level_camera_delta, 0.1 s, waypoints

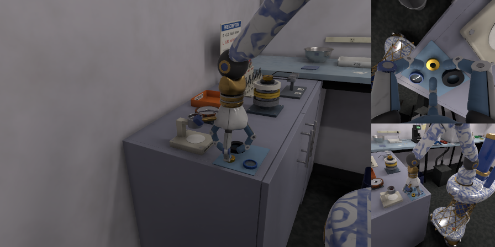R 104 387 628, -1 100 0, 31 0 95, 41, tips 0 -28 133, 25 14 133, -24 14 132. Base. Camera 410, -2 42 91, 100 5 0

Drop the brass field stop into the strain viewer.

R500502498499500499499t500501499i500500499m499500500 B500499500
